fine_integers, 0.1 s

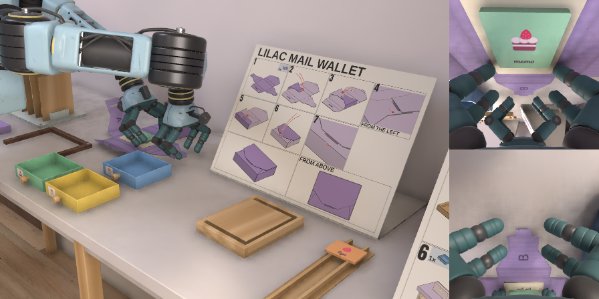R 413 -259 5, 0 0 -100, -100 4 0, 40, tips 19 -28 113, 19 28 113, -19 28 112, -19 -28 113. L 419 -148 20, -2 -53 -85, 100 -4 0, 64, tips 18 40 123, 19 -40 123, -19 -41 124, -19 40 124. Base. Camera -409 -1157 521, 68 63 -38, 68 -73 0
41319,-25945,547,-21783,22625,-34,4042,1857,-2836,11256,1857,2826,11265,-1857,2827,11248,-1857,-2829,11293,41892,-14753,1958,19418,18672,-5602,6385,1850,3995,12348,1857,-4009,12325,-1857,-4054,12402,-1857,4014,12389,0,0,0

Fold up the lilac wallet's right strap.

41422,-25998,-407,-21772,22618,-35,4049,1857,-2847,11212,1857,2745,11298,-1857,2866,11236,-1857,-2815,11270,41853,-14703,1315,19445,18675,-5606,6355,1858,3980,12377,1857,-4007,12362,-1857,-4049,12410,-1857,4007,12397,-8,2,0
